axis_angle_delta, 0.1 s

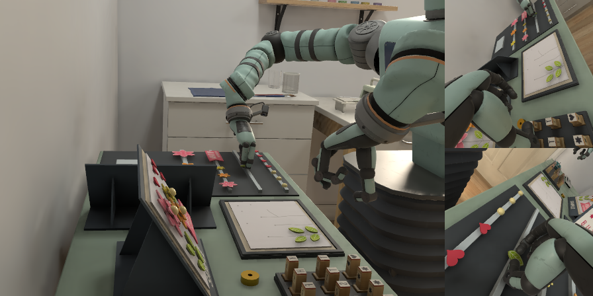R 413 -150 811, 0 -1 -100, 0 100 -1, 5, tips 14 26 90, 15 50 92, 6 37 56. L 398 360 935, 0 0 -100, -47 88 0, 25, tips 13 -13 91, 13 -65 92, 6 -36 63. Base. Camera 658 920 1152, -17 -95 -26, -99 16 5

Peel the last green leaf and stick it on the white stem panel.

right position: 0.0 0.0 0.1; gripper: 0.0; thumb: 0.1 0.2 -0.1; index: 0.0 -0.4 -0.1; middle: 0.0 0.0 -0.2
left position: 0.0 0.0 0.0; gripper: 2.6; thumb: 0.0 0.0 0.0; index: 0.0 0.0 0.0; middle: 0.0 0.0 0.0
base: 0.0 0.0 0.0
